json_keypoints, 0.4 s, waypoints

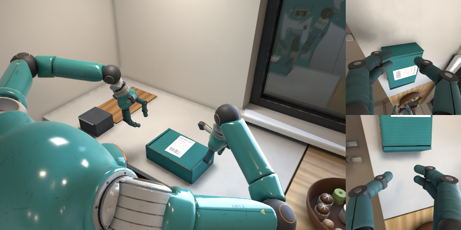R 482 -176 160, 24 23 -94, 97 -8 23, 40, tips 0 -29 145, 12 28 147, -12 28 147. L 511 177 161, 30 -27 -91, 94 -9 34, 40, tips 0 29 146, 12 -28 147, -12 -28 147. Base. Camera -226 -480 847, 69 46 -56, 56 -83 1
{"right": {"points": [453.2, -204.0, 272.9, 453.2, -174.1, 152.9, 511.1, -178.8, 166.6], "thumb": [0.0, -29.1, 145.5], "index": [11.5, 27.8, 146.7], "middle": [-11.5, 27.7, 147.0]}, "left": {"points": [474.5, 210.2, 270.1, 539.0, 174.6, 170.8, 483.0, 180.1, 150.5], "thumb": [0.0, 29.1, 145.6], "index": [11.5, -27.8, 146.5], "middle": [-11.5, -27.8, 146.6]}, "base": [0.0, 0.0, 0.000]}

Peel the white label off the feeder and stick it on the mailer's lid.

{"done": true}
